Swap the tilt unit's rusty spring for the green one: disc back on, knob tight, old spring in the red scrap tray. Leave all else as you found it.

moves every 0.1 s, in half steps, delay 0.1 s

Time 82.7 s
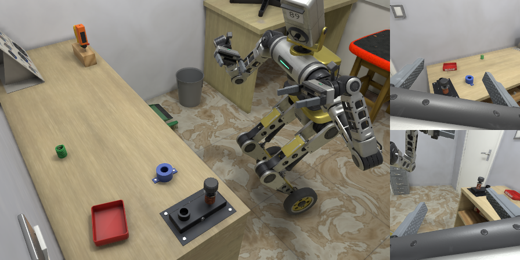C542 R547684560521507403410463478110e565741638 L577648455404507473476529593110e660706449

hold
R500496500 L500496500
R500484500e500484500 L500484500e500484500
R500468500e502466501 L500468500e500468500
R500454500e497456501 L500454500e500454500
R500448500e489452498 L500446500e499446494
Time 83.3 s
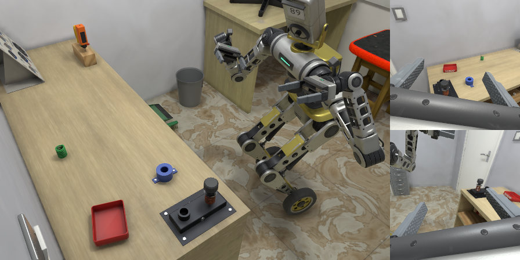C542 R547679560521507403410463478110e564738638 L577643455404507473476529593110e660702449

R500452500e494456498 L500452500e499452497
R500458500e500458500 L500458500e500458500
R500460500e502460501 L500460500e500460500
R500460500e502460501 L500460500e500460500
R500460500e502460501 L500460500e500460500
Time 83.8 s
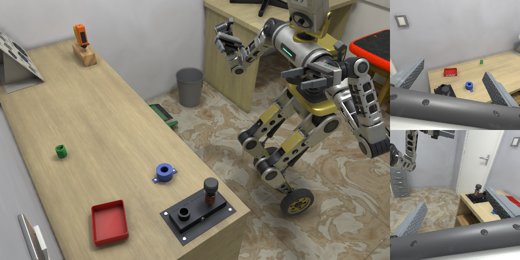C542 R547666560521507403410463478110e563725638 L577630455404507473476529593110e660689448

R500462500e504462500 L500464500e501464503
R500472500e514466500 L500474500e502474508
L500488500
hold
R500500500
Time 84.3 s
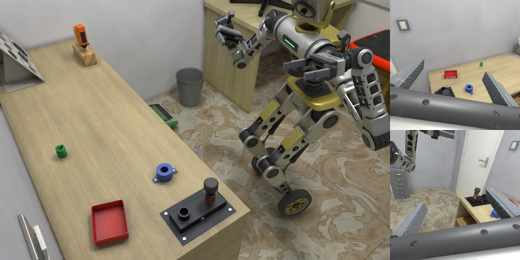C542 R547659560521507403410463478110e565716638 L577623455404507473476528593110e661681449

hold
hold
hold
B505500506
B514500517
B524501530
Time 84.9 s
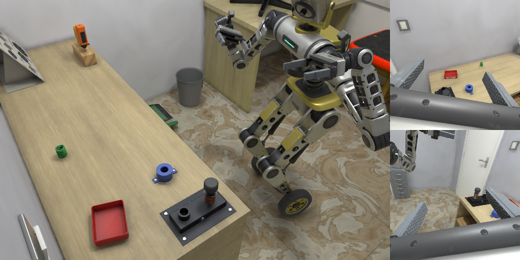C542 R546659560522507403410463477110e564717637 L577623455404507472475529593110e661681449

L498500499 B534501542
R499500497 L501500498 B543502553
B550503561
B555503568
L501500498 B559504573
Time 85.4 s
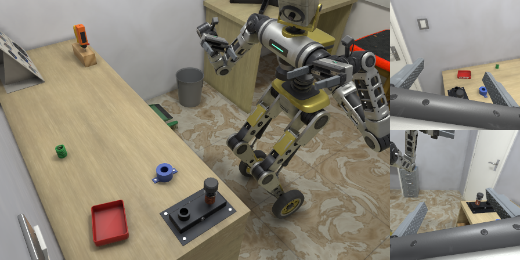C542 R531659537538507408415463462110e535717617 L580623439410507456460529587110e663681448

B560504575
R501500498 B560504574
B558504572
B555504568
B549503561
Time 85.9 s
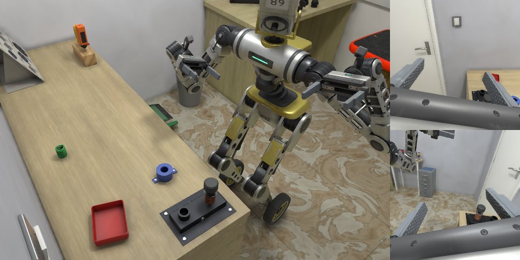C542 R515659496562507422429463440110e497717574 L589623416426507433437529573110e666681447

B541502552
B533502541
B524501530
L500500500 B513500517
R498498503 L497500501
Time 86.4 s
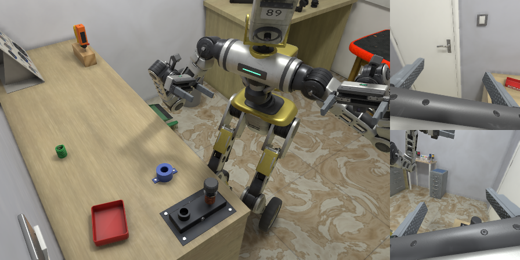C542 R511659467575507435441463428110e479717541 L599623402439507421425528560110e669681447

hold
hold
L500500500
hold
hold
R500504496507506500500 L505508484503502499500
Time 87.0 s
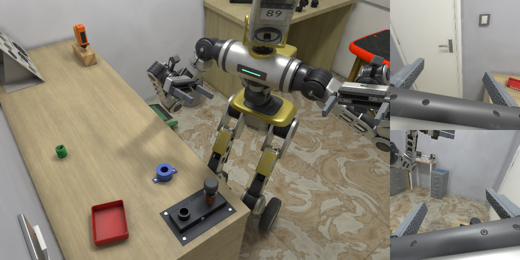C542 R511659467576507435442463428110e478716539 L599623401440507420425529559110e669681448

R500508488513510501500 L510516469504504498500
R502514478521516501500 L503530469507506497500
R502520471528522501500 L493542477510508495462
R502526466529524502500 L486552482510510495500
R505528463529524502500 L483558482510510495500
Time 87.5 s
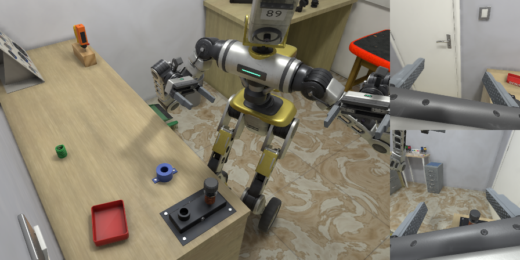C542 R512662462568518429434473430110e474714539 L599629395437513424428527564095e668685449

R507528459531524500500 L481562486510508495500
R506528461531524500500 L478560491510508495500
R505528463529524502500e490480451 L476560497510510495500
R505528463529524502500 L476560501510510495500
R506530461531524500500 L475562503510510495500e501514522
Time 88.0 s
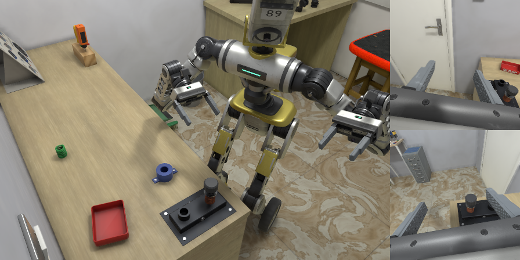C542 R513670452551540423419491442110e469708530 L594646392431523431436524573072e667691454

R505530463532524501500 L473560505509508494500e503510521
R505528465531524503500 L474560507509508494500
R506528464529524502500 L475560510510510495500
R506528464529524502500 L473560513510510495500
R507528467531524500500e505466447 L470560517510510495500
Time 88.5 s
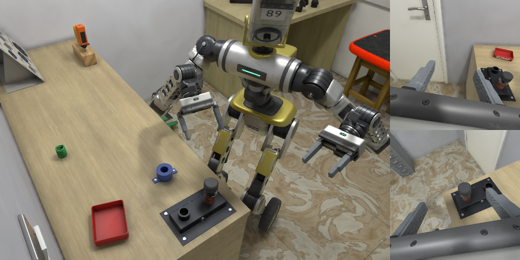C542 R515678441533562429408504461110e470701514 L587662394427533440443520580072e667695459

R507528467531524500500e493454455 L470560517510510495500
R505526465529524502500e486444458 L473560513510508495500
R506526468529522502500e491442459 L475560510510508495500
R508526469531522500500e495440459 L478560505510510495500
R509526468531524500500e501438458 L478560501510510495500
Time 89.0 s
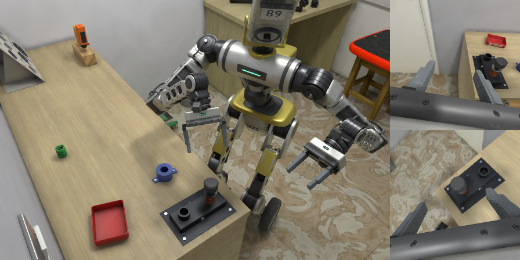C542 R516686432517581444402511485110e469689501 L579679398424542450451515586072e667697462

R509526468529524502465e508438458 L478560498510510495500
R508526469529522502500e515440457 L479558496510508495500
R508524469531522500500e517442461 L481558497510508495500
R508524469531524500500e528446459 L481560497510510495500
R508524469529524502500e543462458 L481560497510510495500
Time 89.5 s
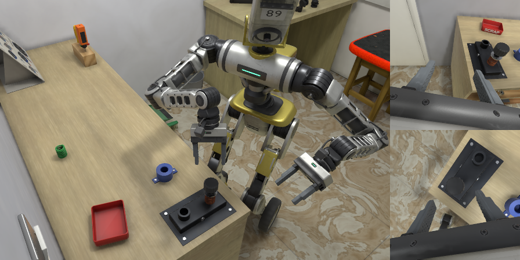C542 R518693423506594468401510511075e471672490 L573696397423550461460508591072e666697461

R509524470529524502500e548466462 L481556497510508495500
R509520475528522501500e550466463 L482550498510508495500
R506514480525520502500e548472469 L487540499508508495500
R503510488522518499500e542478474 L493528500507508497500
R502506494513512501500e524482489 L496514502504504498500
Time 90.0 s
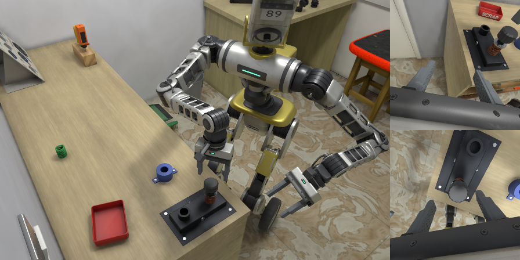C542 R520699416500600494406502534075e484662479 L568710397422557473468502595072e665696456

R501502498504504500500 L497504501
hold
hold
hold
R497508505
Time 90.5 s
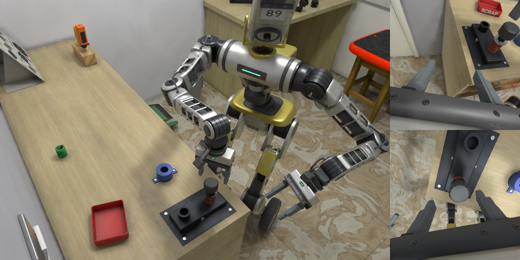C542 R521699415500600500408500539075e488660477 L567712397423558475469500595072e664696455

R494518510
R493534512
R495546511
R498552506
R499550502
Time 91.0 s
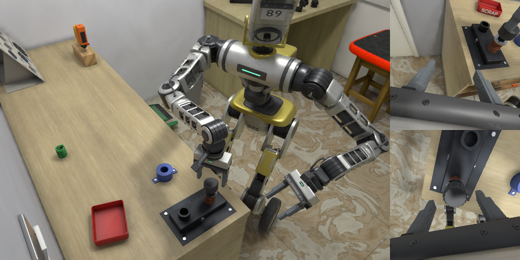C542 R520708418500600500408500539075e484664479 L567712397423558475469500595072e664696455

R500538500
R500522500
R500510500
hold
hold
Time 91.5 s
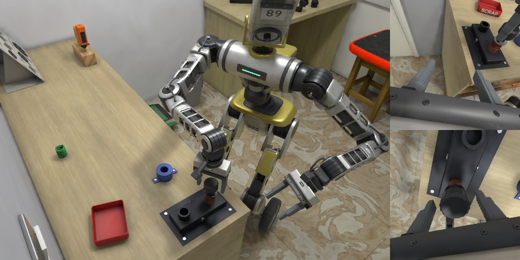C542 R520715418500600500408500538075e484668480 L567712397423558475469500595072e664696455

R500500500500500500460
R500500500500500500460
R500500500500500500460
R500500500500500500490
R500500500500494500490
R500498500500458500490
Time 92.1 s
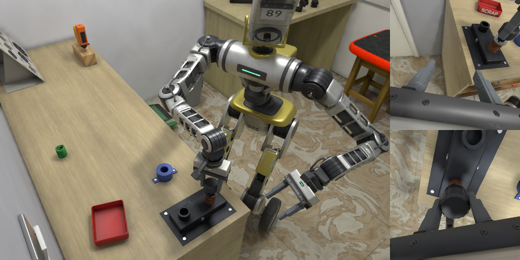C542 R520715418500600500408500538048e484668480 L567712397423558475469500595072e664696455

R500498500500416500500
R500498500500398500500
R500496500500396500500
R500496500498396499500
R500496500498396499500
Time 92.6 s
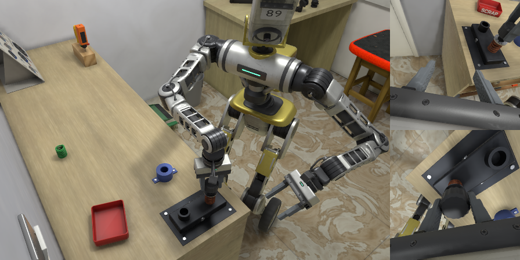C542 R520715418500600501405500470048e484666480 L567712397423558475469500595072e664696455

R500496500498398499500
R500496500498398499500
R500496500498396499500
R500496500498396499500
R500496500499398497500
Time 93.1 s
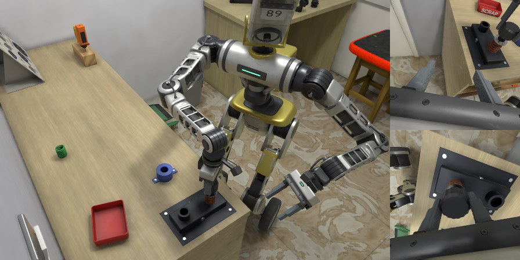C542 R520715418499600501472500404048e484663480 L567712397423558475469500595072e664696455

R500496500499398497500
R500496500499396497500
R500496500499396497500
R500496500499396497500
R500496500499398497500
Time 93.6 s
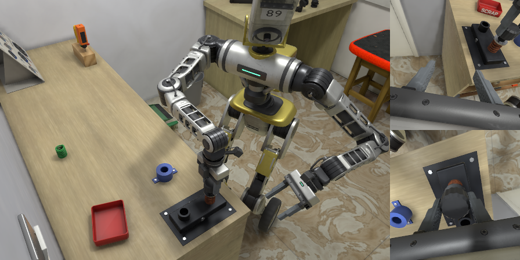C542 R520715418499600500563501423048e483661480 L567712397423558475469500595072e664696455

R500496500501398498500
R500496500501396498500
R500496500501396498500
R500496500501404498500
R500496500501440498500
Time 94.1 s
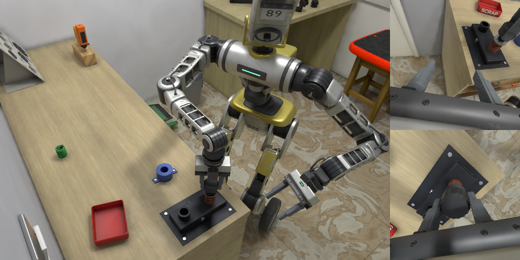C542 R519715418499600499600501509048e483660480 L567712397423558475469500595072e664696455

hold
hold
hold
R500496500501500498512
hold
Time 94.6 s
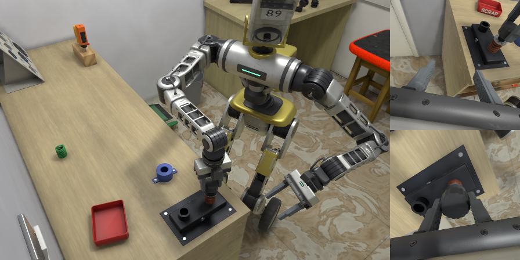C542 R519715418499600499594501535048e482659480 L567712397423558475469500595072e664696455

hold
hold
R502502501503524499500
R500500500503568499500
R500500500500600500500e500510500
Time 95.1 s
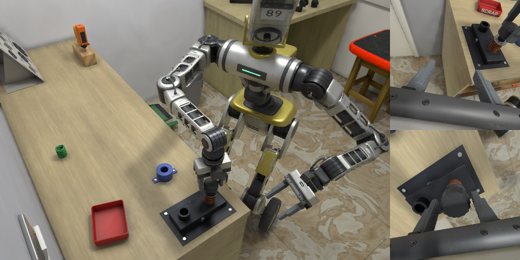C542 R519714418500600500596500528060e483659480 L567712397423558475469500595072e664696455

R500502500500610500500
R500502500500610500500
R500500500500610500500
R500500500502612501500
R500500500502612501500
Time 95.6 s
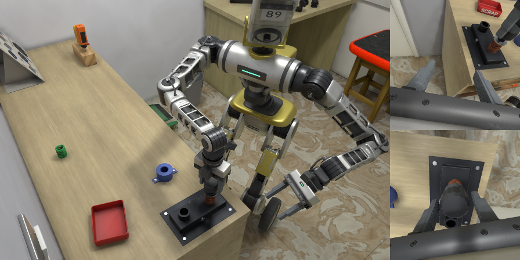C542 R520714417500600500576500435060e483661480 L567712397423558475469500595072e664696455

R500500500500610500500
R500500500500610500500e501512503
R500500500500610500500
R500502500500610500500
R500500500500610500500
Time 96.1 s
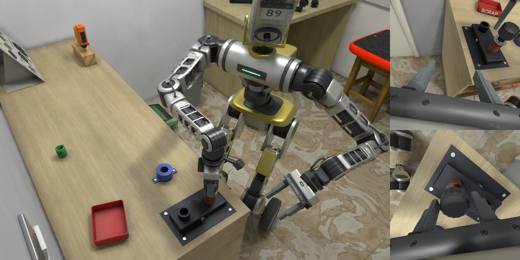C542 R520714418500600500482500402060e483663480 L567712397423558475469500595072e664696455

R500500500500612500500
R500500500502612501500
R500500500502610501500
R500500500500610500500
R500500500500610500500
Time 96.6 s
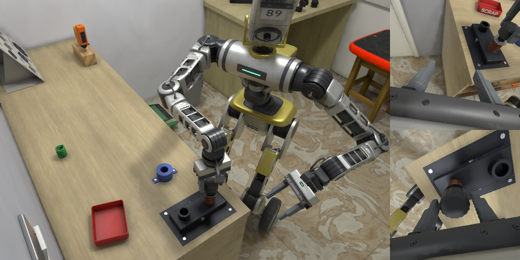C542 R519714417500600500406500467060e484665480 L567712397423558475469500595072e664696455

R500500500500610500500e504518500
R500502500500610500500
R500502500502610501500
R500500500502612501500
R500500500500612500500
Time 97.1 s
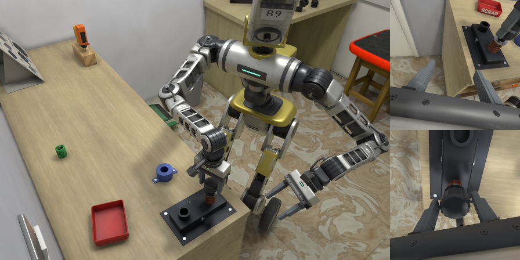C542 R519714417500600500424500565060e485668480 L567712397423558475469500595072e664696455

R499500502500610500500
R499500502500610500500
R500500500502610501500
R501500498502610501500
R500500500500610500500
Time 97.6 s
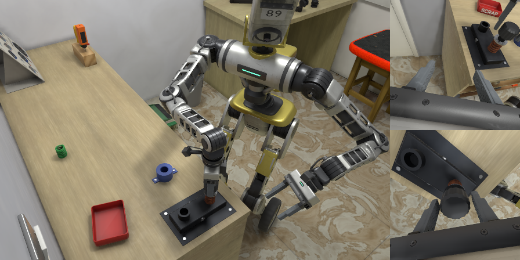C542 R519714418500600500518500598060e485671480 L567712397423558475469500595072e664696455

R500500500500586500500
R500502500500542500500
hold
hold
R500498500500500500460
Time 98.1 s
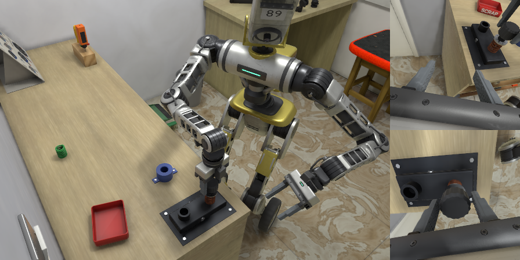C542 R520715418500600500571500571060e486673481 L567712397423558475469500595072e664696455

R500498500500500500460
R498498499500500500460
R498498499500500500490
R498498499500474500490
R498498499500430500490
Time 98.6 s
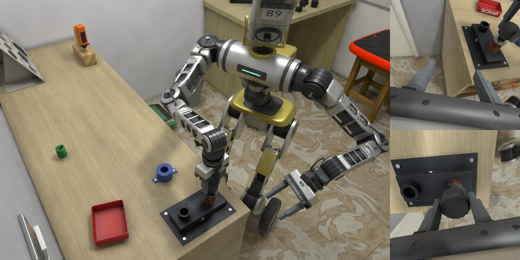C542 R520715418500600500569500573047e486673481 L567712397423558475469500595072e664696455

R500498500500400500500
R500496500500390500500e499492497
R500496500500390500500
R500496500498390499500
R500496500498388499500
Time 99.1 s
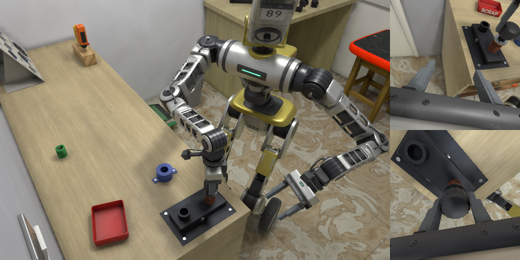C542 R520715418500600500482500598047e485671480 L567712397423558475469500595072e664696455

R500496500498388499500
R500496500498390499500
R500496500498390499500
R500496500499390497500
R500496500499388497500
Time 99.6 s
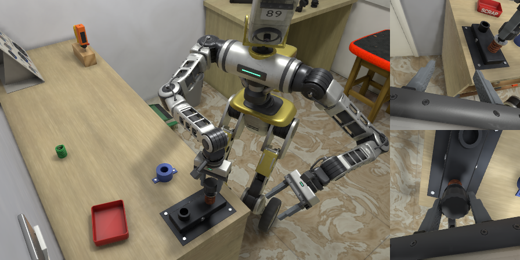C542 R520715418499600500406499534047e484667480 L567712397423558475469500595072e664696455

R500496500499388497500
R500496500499390497500
R500496500499390497500
R500496500501390498500
R500496500501390498500
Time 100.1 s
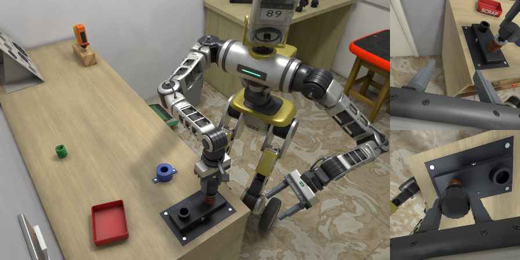C542 R520715418499600500424499435047e483664480 L567712397423558475469500595072e664696455

R500496500501390498500
R500496500501388498500
R500496500501388498500
R500496500501390498500
R500496500501390498500e500498500
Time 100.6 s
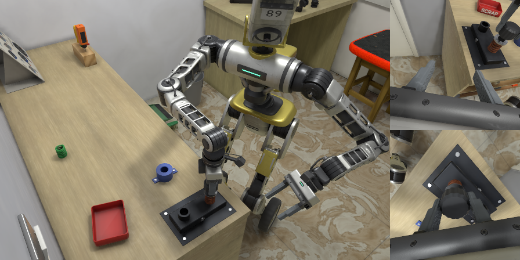C542 R520715418499600499518500402047e483662480 L567712397423558475469500595072e664696455

R500496500501390498500
R500496500501388498500
R500494500501388498500
R500494500500390500500
R500494500500390500500
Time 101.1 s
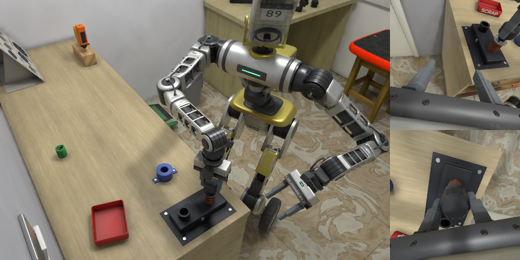C542 R520714418500600500594500466047e482661480 L567712397423558475469500595072e664696455

R500494500500390500500
R500494500500414500500
R500496500500458500500
hold
hold
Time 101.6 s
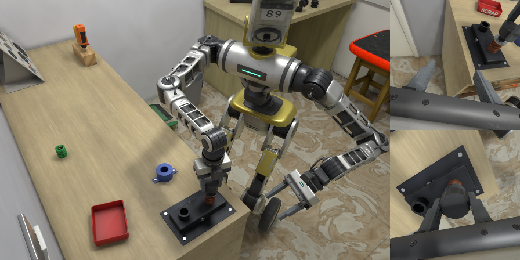C542 R520714418500600500594500535047e482660480 L567712397423558475469500595072e664696455

R500496500500500500512
hold
R500498500
hold
R500502500500508500500
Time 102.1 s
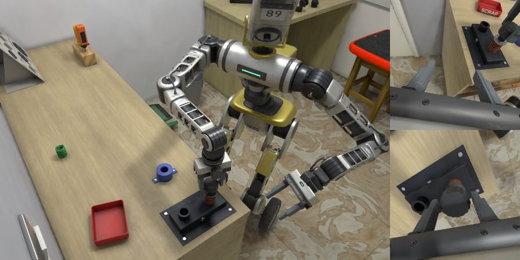C542 R519714417500600500594500535059e482659480 L567712397423558475469500595072e664696455

R500500500500546500500
R499500502502588501500
R499500502503606499500
R500502500500610500500e503514499
R500502500500612500500
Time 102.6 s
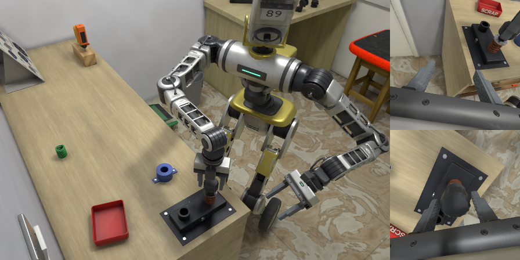C542 R519714417500600500596500471059e483660480 L567712397423558475469500595072e664696455

R502502501500610500500
R500500500500610500500
R500500500500610500500
R500500500500610500500
R500500500500610500500
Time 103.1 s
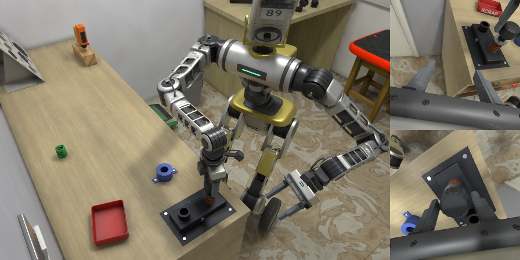C542 R519714418500600500523500403059e483662480 L567712397423558475469500595072e664696455

R500500500502612501500
R500500500502612501500
R500500500500610500500
R500500500500610500500
R500500500500610500500
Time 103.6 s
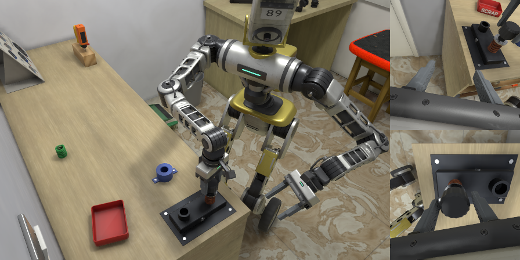C542 R519714418500600500427500431059e483663480 L567712397423558475469500595072e664696455

R500500500500610500500
R500500500500610500500e501514503
R500500500500612500500
R500502500502612501500
R500500500502610501500
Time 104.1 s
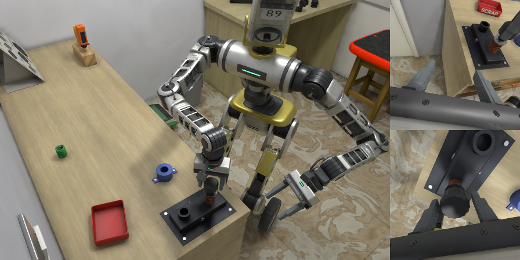C542 R519714417500600500404500529059e484666480 L567712397423558475469500595072e664696455

R500500500500610500500
R500500500500610500500
R500500500500610500500e504514500
R500502500502610501500
R500502500502610501500
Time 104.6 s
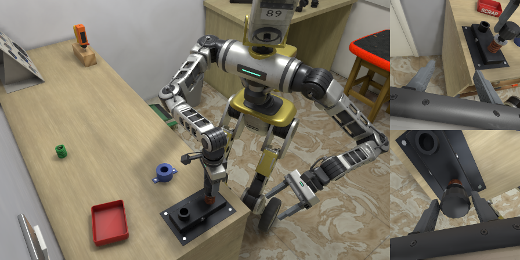C542 R520714418500600500476500597059e485669480 L567712397423558475469500595072e664696455

R500500500500612500500
R500500500500612500500
R500500500500602500500
R500500500500564500500
R500500500
